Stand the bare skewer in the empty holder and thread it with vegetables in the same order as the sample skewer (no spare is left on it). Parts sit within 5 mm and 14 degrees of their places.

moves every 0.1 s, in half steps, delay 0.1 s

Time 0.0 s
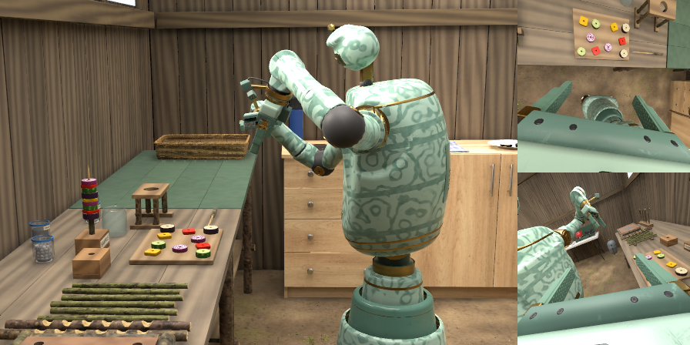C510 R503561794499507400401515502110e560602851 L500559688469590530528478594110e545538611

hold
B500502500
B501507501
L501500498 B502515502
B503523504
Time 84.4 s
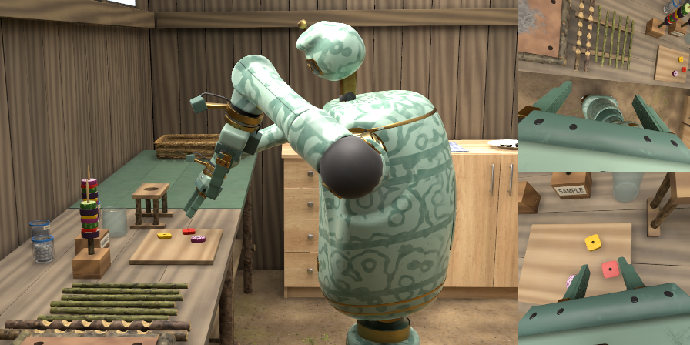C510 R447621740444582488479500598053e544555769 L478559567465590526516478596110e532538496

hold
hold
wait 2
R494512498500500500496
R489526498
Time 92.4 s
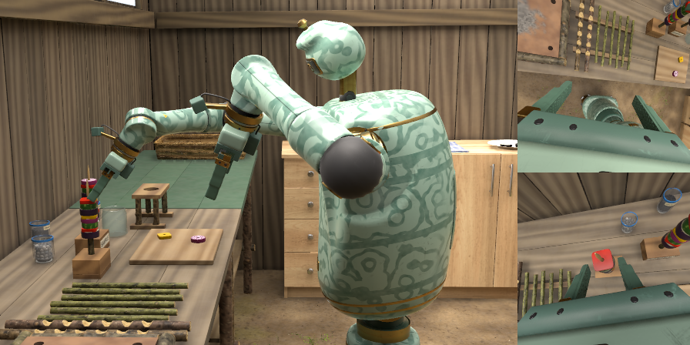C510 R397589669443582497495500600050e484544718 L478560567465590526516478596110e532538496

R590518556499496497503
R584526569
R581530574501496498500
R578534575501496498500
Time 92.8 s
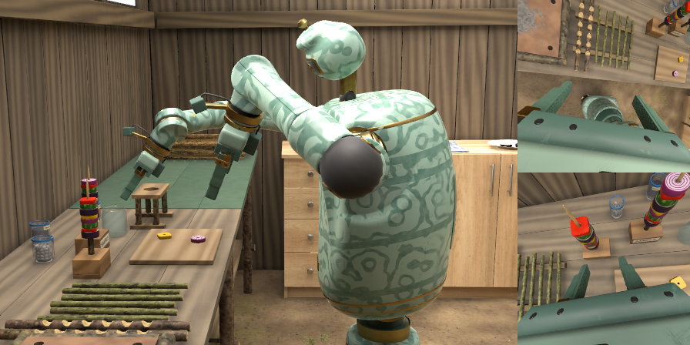C510 R415591680443582496493500600053e494543737 L478560567466590526516478596110e532538496

R578536575499496497500
R578534575499496497500
R578534575501496498500
R575538572501496498500
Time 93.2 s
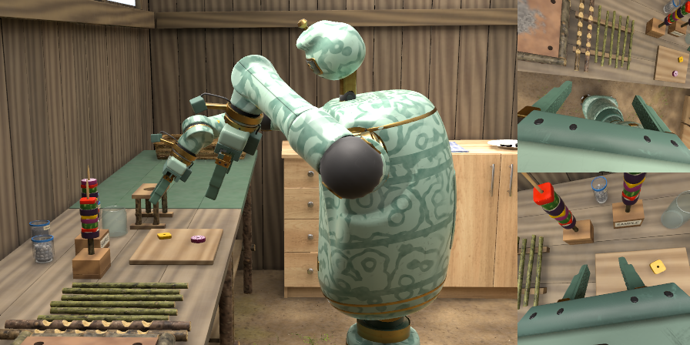C510 R433599697444582494489500599053e513548757 L478560567466590526516478596110e532538496

R573542571501496498503
R567548565501496498500
R563556560501496498500
R554562552
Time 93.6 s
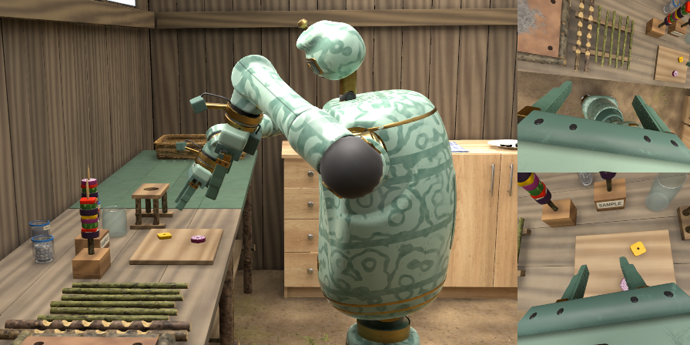C510 R446607709444583493487500599056e527552764 L478559567465590526516478596110e532538496

R545560544501498498500
R534550532499498497500
R520536520
R510520511
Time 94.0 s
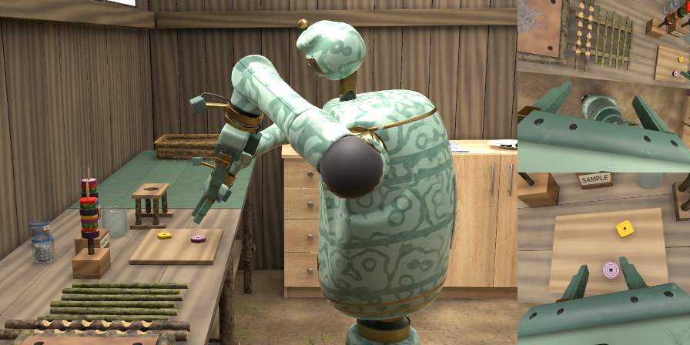C510 R456620719446584492485500599056e540555768 L478559567465590526516478596110e532538496

hold
hold
hold
R496512499502498501497
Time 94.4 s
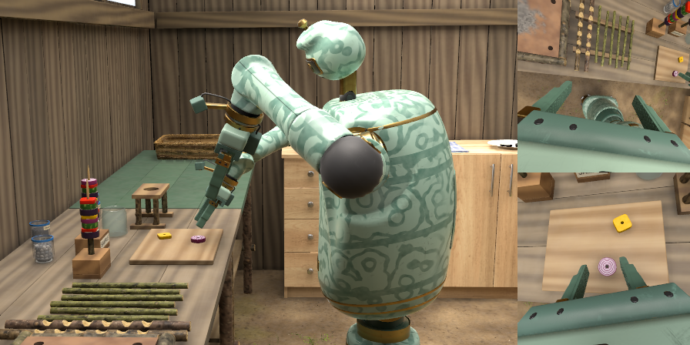C510 R457622720446584492485500599056e541555768 L478559567465590526516478596110e532538496

R490528501502498501496e482502495
R490540501500500500496
R493540500500500500500
R498538499
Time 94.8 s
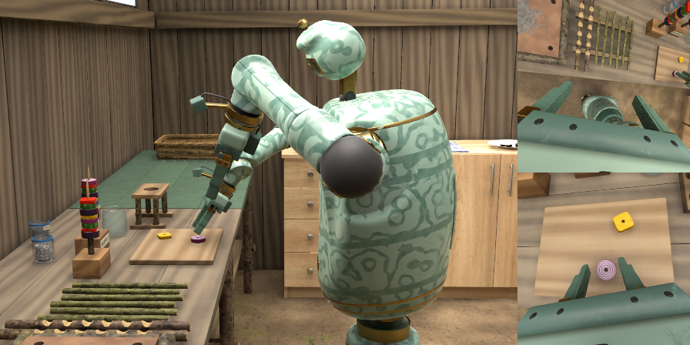C510 R455628720446584492484499599051e538556768 L478560567465590526516478596110e532538496

R500528500
R500516500
hold
hold
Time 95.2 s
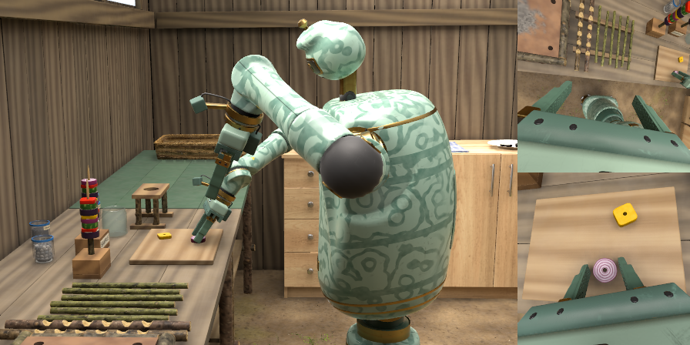C510 R454633720446584492484499599051e536558767 L478560567465590526516478596110e532538496

R503498499500500500496
hold
hold
R500500500
hold
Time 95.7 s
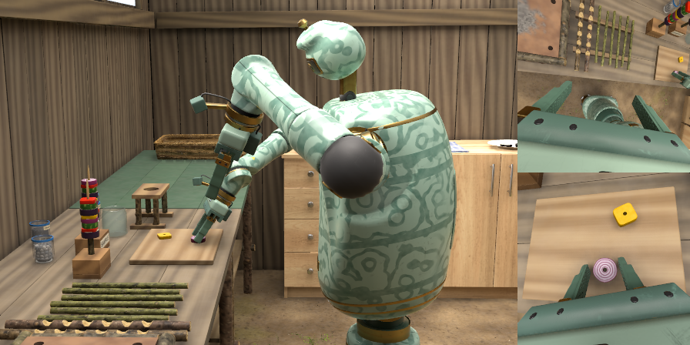C510 R455633720446584492484499599051e536558767 L478560567465590526516478596110e532538496

R500500500500500500496
hold
R500498500500500500496
hold
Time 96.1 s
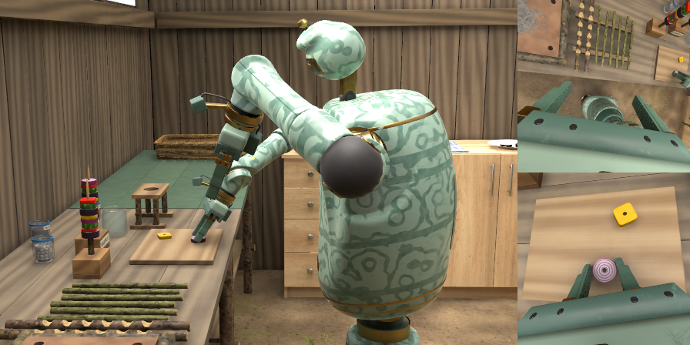C510 R455633720446584492484499599042e536558767 L478560567465590526516478596110e532538496

hold
R500500500500500500496
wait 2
R503498499500500500496
hold
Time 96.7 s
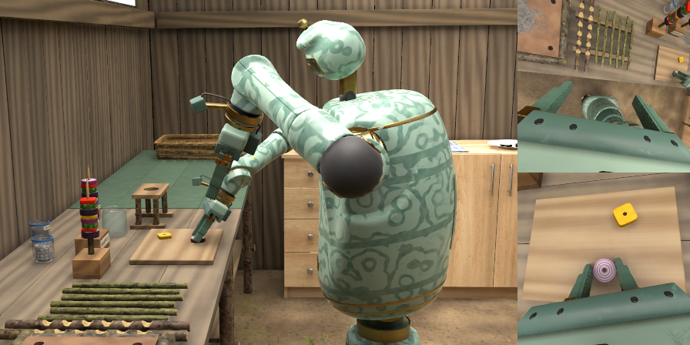C510 R454633720446584492484499599040e536558767 L478560567465590526516478596110e532538496

R500496500
R500480500
R497460498
R489434488500498500500
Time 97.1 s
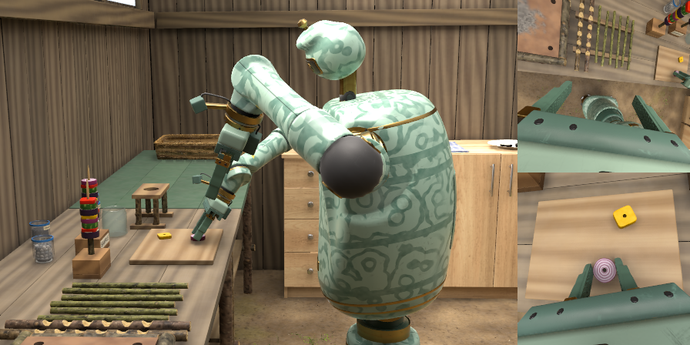C510 R454630720446584492484499599040e536558767 L478560567465590526516478596110e532538496

R476416478
R459414461500496500500
R444422447499494502500e438472481
R434428440500494500500
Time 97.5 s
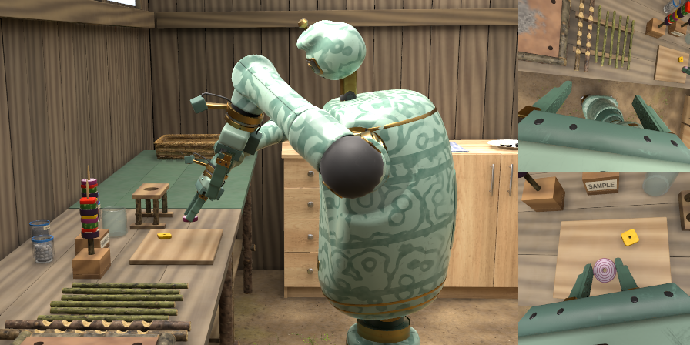C510 R446612712446583490481500598040e529552765 L478560567465590526516478596110e532538496

R432432439500494500500
R432432436500494500500
R432432436501494503500
R433434437501494503500
